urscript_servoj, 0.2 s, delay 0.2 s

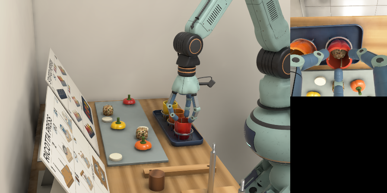R joints -29 12 120 -6 40 -36, 333 195 86, 0 1 -100, 35 94 1, 41, tips 0 -29 147, 25 15 147, -25 14 147. Torso joints 253. Camera 482 1495 616, -1 -94 -33, -100 0 2
servoj([-0.5094, 0.2023, 2.1014, -0.1031, 0.7017, -0.6338])
rq_move(181)
set_thumb([0.000, -0.029, 0.147])
set_index([0.025, 0.015, 0.147])
set_middle([-0.025, 0.014, 0.147])
set_torso([0.253])

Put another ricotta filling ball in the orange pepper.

servoj([-0.4799, 0.2421, 1.9590, -0.0866, 0.8025, -0.6814])
rq_move(157)
set_thumb([0.000, -0.035, 0.147])
set_index([0.030, 0.017, 0.147])
set_middle([-0.030, 0.018, 0.147])
